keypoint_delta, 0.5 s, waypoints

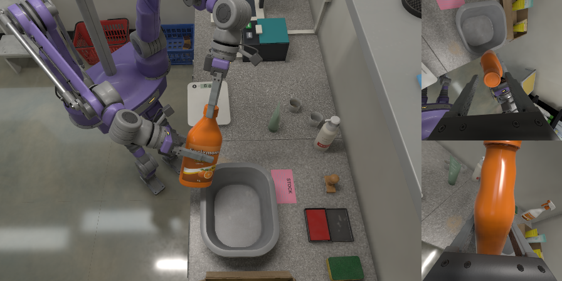R -37 795 407, 86 51 -6, 23 -48 -85, 60. L -17 679 479, -22 82 -53, -13 -56 -82, 62. Camera 1047, -3 87 49, 100 3 0

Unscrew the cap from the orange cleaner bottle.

R500498500501498494498503505 L500500500505519527495481473
